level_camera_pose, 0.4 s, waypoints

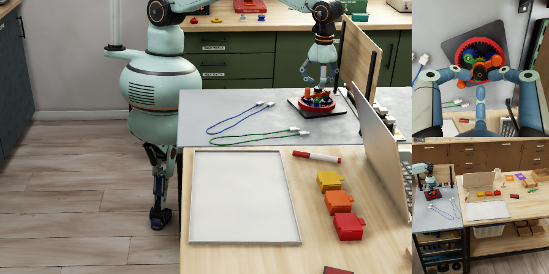R 379 658 1554, 0 100 -1, 83 -1 -56, 31, tips 0 -25 131, 19 12 132, -19 12 132. Base. Camera 1621, 0 48 88, 100 0 0
R595664639500600499583499444031t500500500i500500500m500500500 B500500500

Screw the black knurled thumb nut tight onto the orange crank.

R595664639500600499595500531034t500501501i502501500m498501500
